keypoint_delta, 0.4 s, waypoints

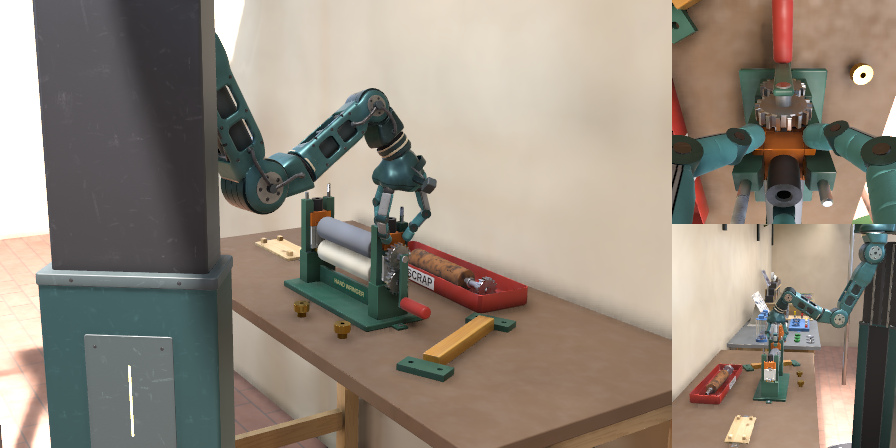R 111 392 1552, -7 99 10, -100 -7 -3, 40, tips 0 -26 152, 22 13 152, -29 17 156. Base. Camera 574, 0 24 97, 100 -1 0

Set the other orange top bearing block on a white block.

R499511500487498500516500500t500502499i498499499m511494497 B500500500
